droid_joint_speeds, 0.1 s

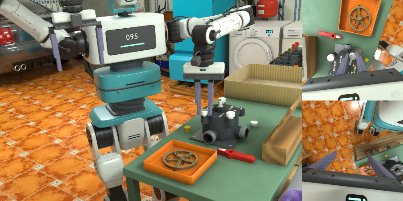R joints -9 131 45 121 -39 91 -128, 291 -234 308, 0 0 -100, 0 100 0, 128. L joints 103 32 -99 98 100 -86 -155, 463 125 116, 0 0 -100, -64 -76 0, 25. Torso joints 361. Camera 1325 -416 528, -87 35 -34, 40 91 -7

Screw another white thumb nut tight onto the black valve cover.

[-0.03, 0.02, 0.00, -0.03, -0.01, -0.01, -0.02, 0.00, -0.01, -0.02, -0.01, -0.05, 0.01, 0.00, 0.24, 0.72, -0.001]
